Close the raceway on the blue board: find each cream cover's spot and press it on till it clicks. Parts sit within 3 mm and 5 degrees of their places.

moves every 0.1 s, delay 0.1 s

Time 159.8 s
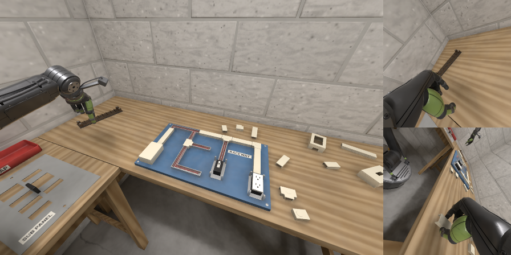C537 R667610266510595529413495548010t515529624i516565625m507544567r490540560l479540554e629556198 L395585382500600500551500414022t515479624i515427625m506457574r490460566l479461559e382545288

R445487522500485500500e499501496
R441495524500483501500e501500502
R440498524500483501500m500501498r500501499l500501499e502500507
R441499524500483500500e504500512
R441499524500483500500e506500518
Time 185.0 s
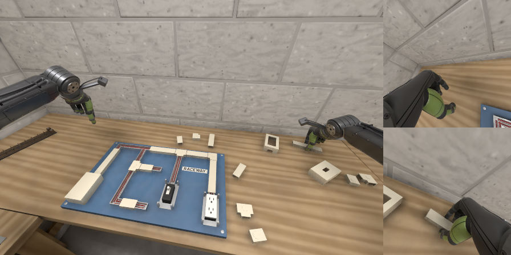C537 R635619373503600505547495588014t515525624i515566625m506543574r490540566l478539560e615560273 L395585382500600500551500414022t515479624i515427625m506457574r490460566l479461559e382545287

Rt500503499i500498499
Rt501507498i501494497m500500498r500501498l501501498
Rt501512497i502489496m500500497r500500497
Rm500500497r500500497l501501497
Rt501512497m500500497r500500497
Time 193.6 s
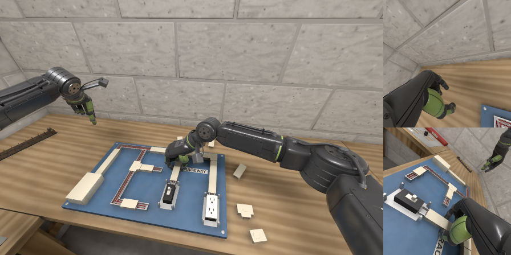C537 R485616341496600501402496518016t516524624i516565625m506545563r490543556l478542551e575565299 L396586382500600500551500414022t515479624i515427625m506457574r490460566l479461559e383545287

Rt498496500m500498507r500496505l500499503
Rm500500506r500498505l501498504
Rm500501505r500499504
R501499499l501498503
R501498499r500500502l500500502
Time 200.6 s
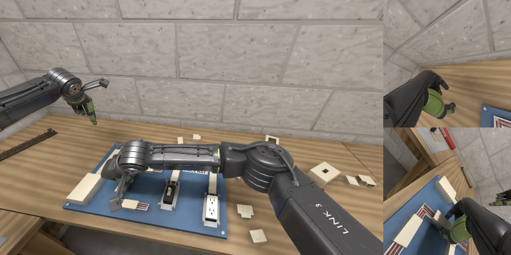C537 R441613325502595531401498514011t515528624i515564625m507545563r490542556l478542551e540564300 L396587382500600500551500414022t515479624i515427625m506457574r490460566l479461559e383546287

hold
hold
R501500499
hold
R501499499
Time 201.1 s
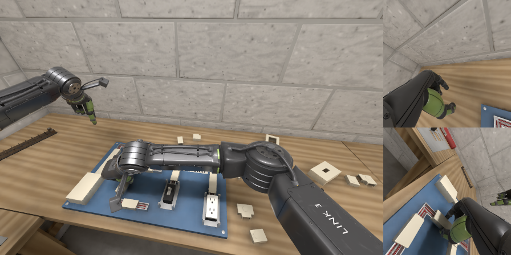C537 R441614325503595531401498514011t515528624i515564625m507545563r490543556l478542551e540564300 L396586382500600500551500414022t515479624i515427625m506457574r490460566l479461559e383546288

hold
R501500498t501521493i503480493m500500501r500500501
R501505498501500501500t503533486i506469485l500500501
R501510499t504536484i507465483
R501512499t504536484i507464482
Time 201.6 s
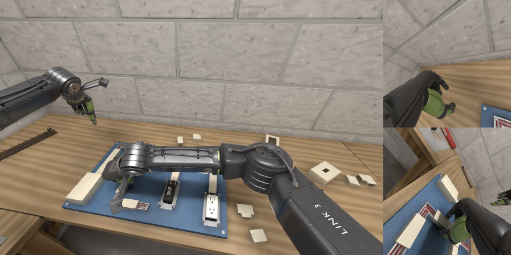C537 R441615325502595532401497514010t515529624i515564625m507545563r490542557l478542552e540565300 L396586382500600500551500414022t515479624i515427625m506457574r490460566l479461559e383546288

R501512499r500501499l501500499e497516497
R501516499m500500499e497521496
R501516499500500499500t505536484e497516497
Re498510498
R499500501499500500500
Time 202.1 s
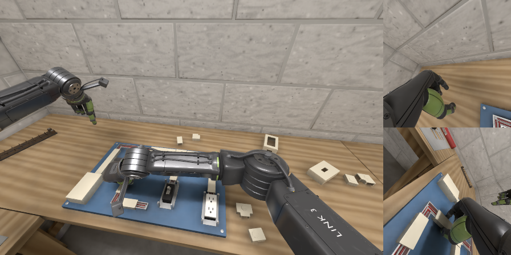C536 R440616326501594534401496515009t513530624i515563625m507545563r490543556l478542551e539570301 L395586383500600500551500414022t515479624i515427625m506457574r490460566l479461559e382546289

hold
hold
Ri506467484
hold
R501501499
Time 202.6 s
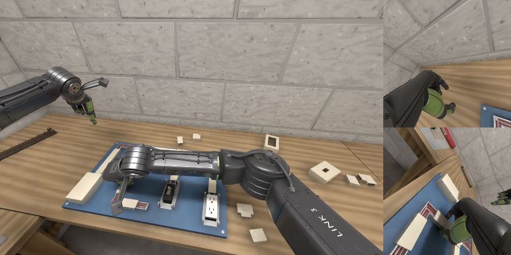C537 R441616325501595533401496515010t515528624i516562625m507545562r490543556l478542551e540570300 L396586382500600500551500414022t515479624i515427625m506457574r490460566l479461559e383546288

R501500498
R502499498
hold
R501498499
Rt502520494i503481493
R501497498t499500500i500499500
Rt500498500i500502500
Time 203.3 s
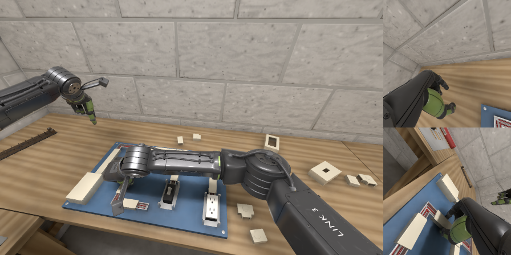C537 R441616325501595532401496515011t515528624i516563625m507545562r490543556l478542551e541570300 L396586382500600500551500414022t515479624i515427625m506457574r490460566l479461559e383546288

R501496499t500496500i500504500
R502491499t500499500i500501500
R503482499500501500500t500498500i500502500
R512475503499507500500t500488500i500513500m500499505r500498503l500499504
R528473510497518501500t501479500i500523500m500499506r500499503l500499503e515484504
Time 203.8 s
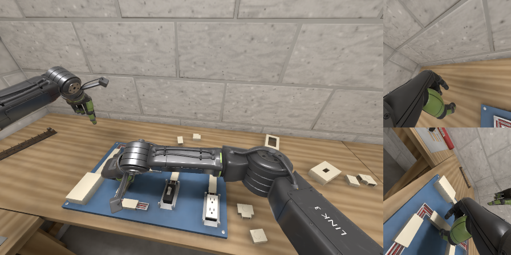C537 R442611325501595532401496516016t515524624i515567626m507545563r490543556l478542551e541568300 L396586382500600500551500414022t515479624i515427625m506457574r490460566l479461559e383546288

R541479514496526501500m499501507r500498506l501498506e524479505
R548489517495531502500t500489500m499500506r500499504l500500503e528480504
R551497518495533502500m500500505l500500503e528490502
R551498518495533503500t500499500m500499504r500500502l500500502e527497500
R551500517495533504500r500500502e525501499 Le500502499
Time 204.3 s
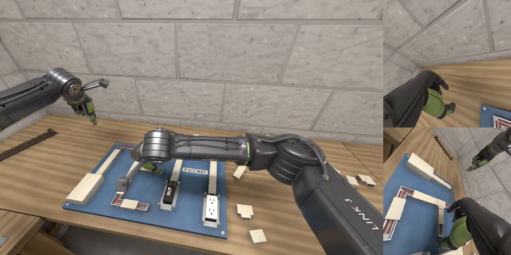C537 R465605333512597521423496563048t515504625i515589626m506544573r490541562l478540557e554560302 L396587382500600500551500414022t515479624i515427625m506457574r490460566l479461559e383546288

R551499518496533504500r500500502
R551499517496533504500r500500502l500500501
R552497518497533505500
R552499517498533505500
R552499517499533505500r500499501l501499501e522502495
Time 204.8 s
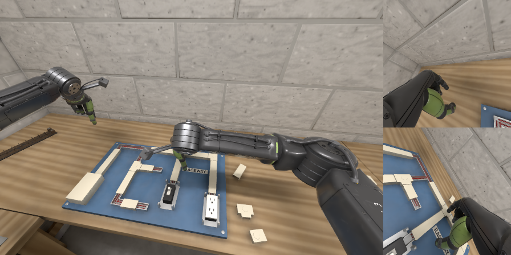C537 R493604342511599506474497596047t515504624i515589626m506543574r490541565l478540559e569561301 L396586382500600500551500414022t515479624i515427625m506457574r490460566l479461559e383546287

R552499517499533506500e520500495
R552499517500532506500
R552499516501533505500
R552499516501533505500
R552499516502532505500
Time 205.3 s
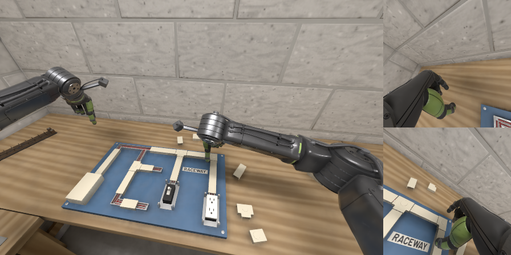C537 R520604352502600502535498594047t515504624i515589626m506543574r490540566l479539560e581563297 L396586382500600500551500414022t515479624i515427625m506457574r490460566l479461559e383546287

R552499516503533505500
R552499516504533504500e511501495
R552499516504533504500e509498496
R552499516505533504500
R551499515505532503500
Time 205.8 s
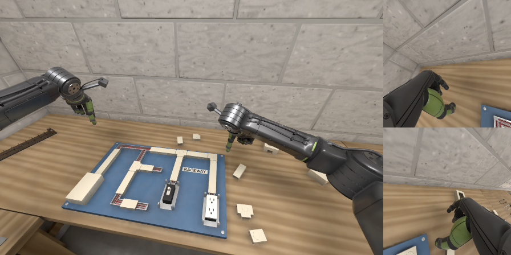C537 R548604361496600509583499556047t515504624i515589626m506543574r490540566l479539560e588565294 L396586382500600500551500414022t515479624i515427625m506457574r490460566l479461559e383546287

R551499515505532502500
R550499515506533501500
R550499516506533501500
R550499516506533500500
R547500515506531499500
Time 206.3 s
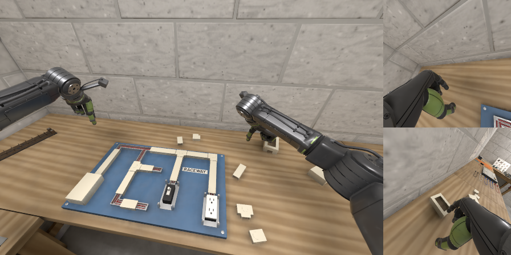C537 R576604370501598520600499498047t515504624i515589626m506543574r490540566l479539560e588566294 L396587382500600500551500414022t515479624i515427625m506457574r490460566l479461559e382546287

R541502513505527499500
R535504511505523499500
R525509508504516499500
R514513504502509499500
R506509501501504499500
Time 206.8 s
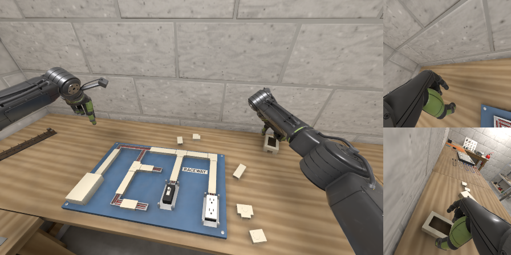C537 R594608376513596524590499456047t515504624i515589626m506543574r490540566l479539560e575563299 L395587382500600500551500414022t515479624i515427625m506457574r490460566l479461559e382546287

hold
hold
hold
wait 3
R500499497
hold
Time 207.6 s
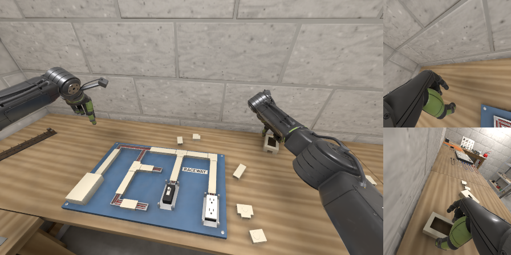C537 R595609377514596525589499455047t515504624i515589626m506543574r490540566l479539560e572563300 L396587382500600500551500414022t515479624i515427625m506457574r490460566l479461559e382546287

hold
hold
R501505498501500500500
R501511498
R501515498
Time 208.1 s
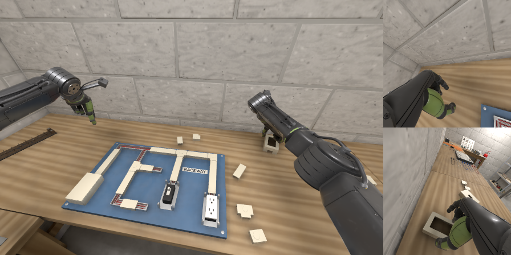C537 R595611377514596525589499455047t515504624i515589626m506543574r490540566l479539560e573565299 L396587382500600500551500414022t515479624i515427625m506457574r490460566l479461559e382546287

R501514499t500504500i500496500
R500511499
R500506498t500504500
Rt500504500i500496500
Rt500504500
